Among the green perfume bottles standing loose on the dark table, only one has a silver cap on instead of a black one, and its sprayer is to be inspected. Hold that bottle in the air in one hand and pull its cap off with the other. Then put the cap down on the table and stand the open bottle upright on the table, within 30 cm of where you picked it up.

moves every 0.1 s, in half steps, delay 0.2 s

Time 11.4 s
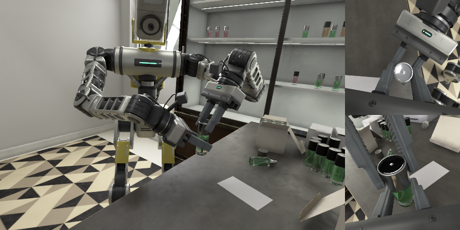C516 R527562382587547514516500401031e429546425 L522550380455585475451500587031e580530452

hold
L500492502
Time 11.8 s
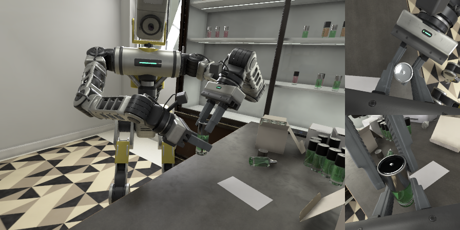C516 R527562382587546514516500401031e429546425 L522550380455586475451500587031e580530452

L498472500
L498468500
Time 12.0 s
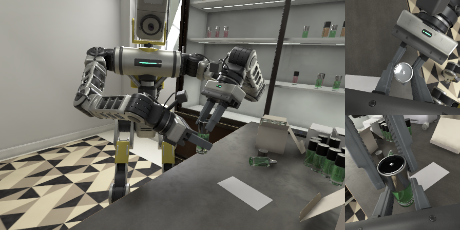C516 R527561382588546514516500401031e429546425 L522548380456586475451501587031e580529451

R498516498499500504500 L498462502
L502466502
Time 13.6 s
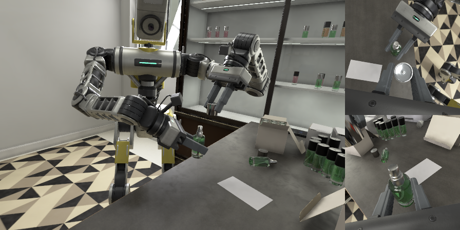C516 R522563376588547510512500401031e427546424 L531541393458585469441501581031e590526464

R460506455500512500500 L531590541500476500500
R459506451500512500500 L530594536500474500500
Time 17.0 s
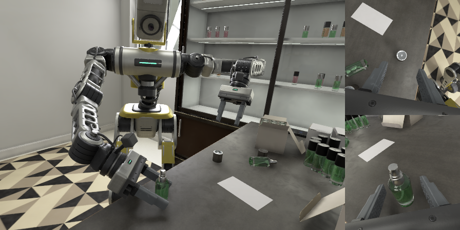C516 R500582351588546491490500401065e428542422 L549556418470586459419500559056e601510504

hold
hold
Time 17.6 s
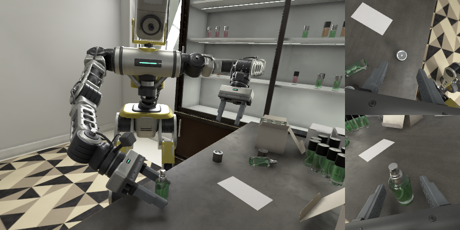C516 R498581351588546491490500401065e424544423 L549556418470586459419500559056e601510504

R440454507e435516508
R440444507
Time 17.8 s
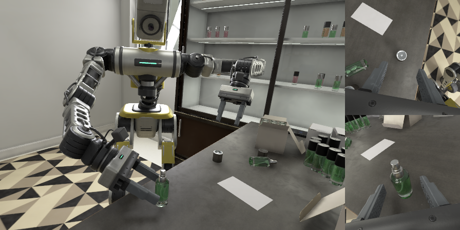C516 R492577352588546491490500401065e417546423 L549556418470586459419500559056e601510504

R448444504
R458452504
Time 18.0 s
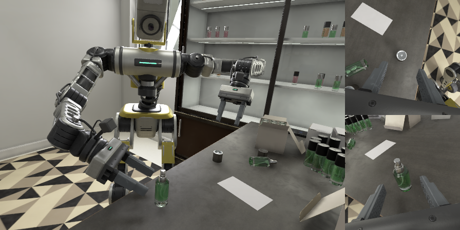C516 R486571352588546491490500401065e410547424 L549556418470586459419500559056e601510504

R471464504
R481476502
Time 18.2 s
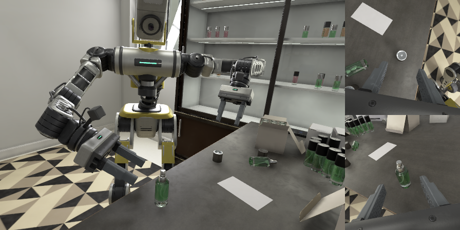C516 R481566353588547491490500401065e405546425 L549556418470586459419500559056e601510504

R492488500
hold
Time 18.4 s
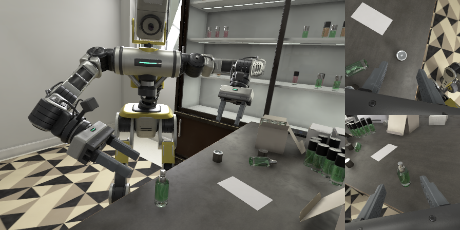C516 R479563353588546491490500401065e403546425 L549556418470586459419500559056e601510504

R500500500
hold
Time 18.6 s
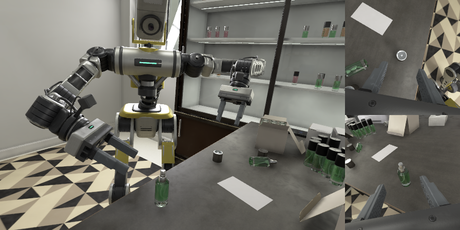C516 R478563353588546491490500401065e403546425 L549556418470586459419500559056e601510504

hold
hold
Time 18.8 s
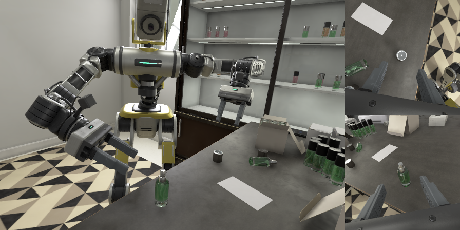C516 R478563353588546491490500401065e403546425 L549556418470586459419500559056e601510504

hold
hold
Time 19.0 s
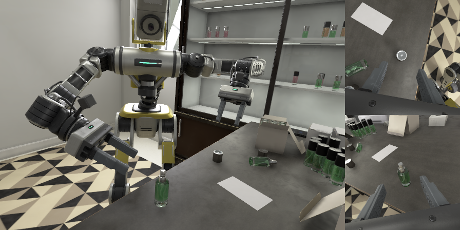C516 R478563353588546491490500401065e403546425 L549556418470586459419500559056e601510504

hold
hold
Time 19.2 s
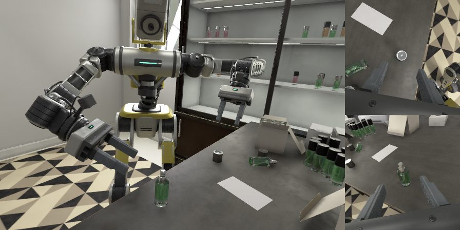C516 R478563353588546491490500401065e403546425 L549556418470586459419500559056e601510504

hold
hold
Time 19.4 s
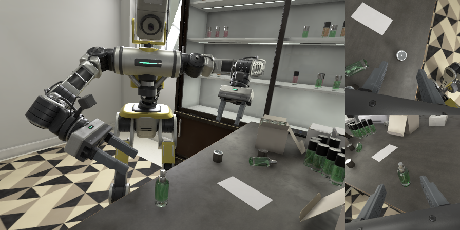C516 R478563353588546491490500401065e403546425 L549556418470586459419500559056e601510504

hold
hold
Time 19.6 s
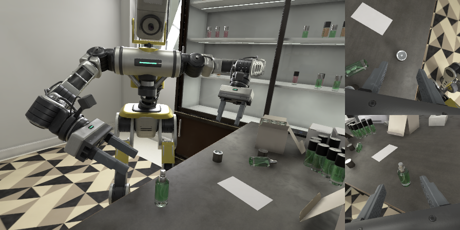C516 R478563353588546491490500401065e403546425 L549556418470586459419500559056e601510504

hold
hold
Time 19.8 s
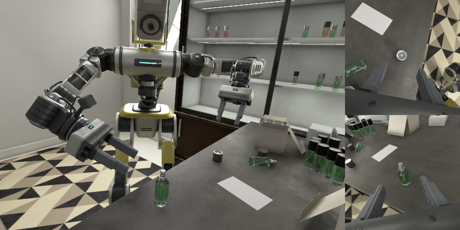C516 R478563353588546491490500401065e403546425 L549556418470586459419500559056e601510504

hold
hold
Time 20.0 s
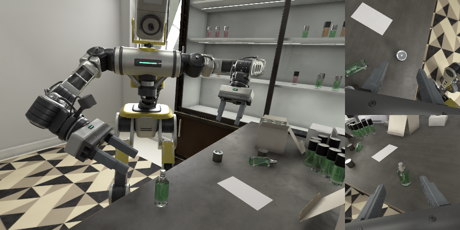C516 R478563353588546491490500401065e403546425 L549556418470586459419500559056e601510504

done
